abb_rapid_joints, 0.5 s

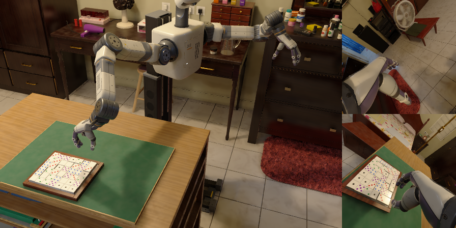R joints 14 116 -55 71 -82 87 -52, 154 -800 969, -1 -1 -100, -96 -28 1, 42, tips 15 18 124, 24 75 125, 7 76 125, -9 40 66, -21 40 59. L joints 83 46 -53 107 63 -101 49, 569 214 1110, 0 0 -100, -100 0 0, 96, tips 15 12 123, 21 -106 124, 4 -106 125, -13 -107 122, -28 -104 102. Torso joints 649. Base. Camera 1047 -1433 1814, -50 67 -55, 80 60 2
T_ROB_R: MoveAbsJ [13.7,115.7,-54.9,70.8,-82.0,87.4,-52.0], vmax, fine, tool0;
T_ROB_R: g_MoveTo 42.1;
T_ROB_R: Set_thumb [14.7,18.3,124.4];
T_ROB_R: Set_index [23.8,75.2,125.2];
T_ROB_R: Set_middle [6.7,75.6,125.3];
T_ROB_R: Set_ring [-9.5,40.4,65.7];
T_ROB_R: Set_little [-21.0,39.5,59.3];
T_ROB_L: MoveAbsJ [83.4,45.6,-52.9,107.2,62.9,-100.5,49.2], vmax, fine, tool0;
T_ROB_L: g_MoveTo 96.0;
T_ROB_L: Set_thumb [15.0,12.0,123.1];
T_ROB_L: Set_index [21.1,-105.6,124.2];
T_ROB_L: Set_middle [4.0,-106.2,125.3];
T_ROB_L: Set_ring [-12.6,-106.9,121.5];
T_ROB_L: Set_little [-28.2,-104.4,102.2];
Set_torso [649.2];
Set_base [0.0,0.0,0.0];

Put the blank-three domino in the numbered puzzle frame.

T_ROB_R: MoveAbsJ [14.2,116.2,-55.1,70.5,-81.2,87.8,-53.1], vmax, fine, tool0;
T_ROB_R: g_MoveTo 42.0;
T_ROB_R: Set_thumb [14.8,17.8,124.4];
T_ROB_R: Set_index [23.9,75.2,125.2];
T_ROB_R: Set_little [-20.8,39.6,59.5];
Set_base [-0.1,0.0,0.0];
